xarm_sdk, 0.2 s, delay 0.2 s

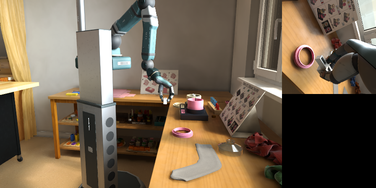R 95 -410 949, -33 -21 -92, 55 -84 0, 14, tips 15 33 124, 21 62 125, 4 62 125. Base. Camera -931 -1149 1224, 73 66 -19, 67 -74 -1
arm.set_servo_cartesian([95.3, -410.0, 949.0, -180.0, 23.0, 33.3])
arm.set_gripper_position(126)
arm.move_thumb(15.3, 32.5, 124.3)
arm.move_index(20.6, 61.6, 125.4)
arm.move_middle(3.5, 61.8, 125.1)
base.move(0.0, 0.0, 0.0)

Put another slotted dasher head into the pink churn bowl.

arm.set_servo_cartesian([95.2, -409.9, 949.2, -180.0, 22.9, 33.4])
arm.set_gripper_position(3)
arm.move_thumb(16.4, 47.7, 119.6)
arm.move_index(20.2, 51.4, 122.3)
arm.move_middle(3.8, 57.5, 123.5)
base.move(125.3, -0.7, -0.9)
